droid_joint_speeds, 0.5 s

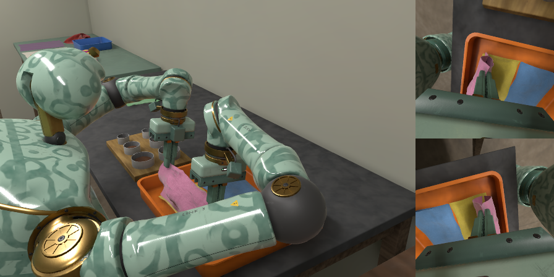R joints 127 33 -88 114 -104 117 -46, 449 -107 118, -16 0 -99, -99 1 16, 2. L joints 118 38 -78 114 -117 133 -59, 456 144 120, -18 1 -98, 98 -1 -18, 2. Torso joints 123. Base. Camera 107 -717 606, 44 80 -41, 87 -49 -4

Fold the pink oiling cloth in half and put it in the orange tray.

[-0.13, -0.12, -0.18, -0.42, 0.01, 0.00, -0.35, 0.97, -0.09, -0.11, -0.21, -0.44, 0.01, -0.06, -0.32, 0.97, 0.000, 0.000, 0.000, 0.000]
